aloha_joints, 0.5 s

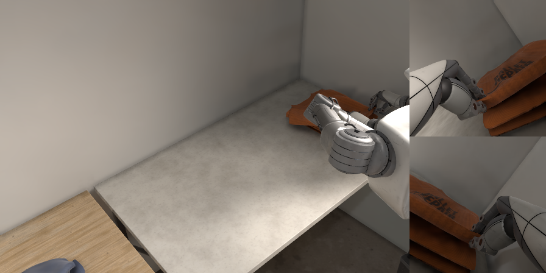R joints 5 38 -8 108 39 -33 0, 662 -366 82, 54 18 -82, 78 26 57, 3, tips 16 37 135, 26 55 136, 6 57 137, -11 52 131. L joints 82 -4 -111 85 27 -109 139, 592 -162 82, 54 18 -82, -78 -26 -57, 2, tips 16 -35 135, 26 -52 135, 9 -55 137, -11 -52 132. Torso joints 746. Base. Camera -607 866 1195, 77 -24 -60, -35 -93 -8
[1.425, -0.077, -1.939, 1.479, 0.473, -1.906, 2.421, 0.02, 0.016, -0.035, 0.135, 0.026, -0.052, 0.135, 0.009, -0.055, 0.137, -0.011, -0.052, 0.132, 0.085, 0.660, -0.131, 1.891, 0.682, -0.572, 0.007, 0.03, 0.016, 0.037, 0.135, 0.026, 0.055, 0.136, 0.006, 0.057, 0.137, -0.011, 0.052, 0.131, 0.746, 0.000, 0.000, 0.000]

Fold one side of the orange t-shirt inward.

[1.361, -0.086, -1.905, 1.452, 0.407, -1.920, 2.376, 0.00, 0.022, -0.080, 0.113, 0.018, -0.029, 0.123, 0.005, -0.039, 0.128, -0.011, -0.052, 0.132, 0.065, 0.664, -0.134, 1.888, 0.691, -0.557, -0.004, 0.00, 0.022, 0.081, 0.113, 0.018, 0.029, 0.123, 0.005, 0.041, 0.128, -0.011, 0.052, 0.132, 0.746, 0.000, 0.000, 0.000]
